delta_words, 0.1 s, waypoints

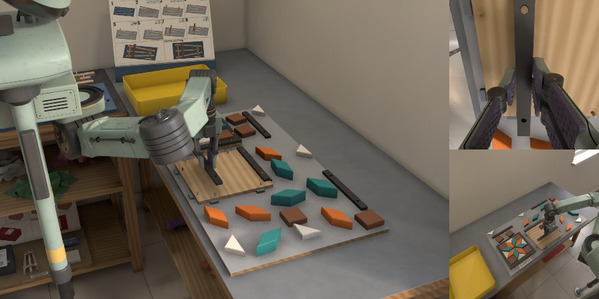R -64 806 1360, 1 100 0, 93 -1 37, 18. Base. Camera 886, -1 49 87, 100 1 0

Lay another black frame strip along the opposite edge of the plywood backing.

R left 44 down 15 near 20 tipaway 0 close 9 B500500500
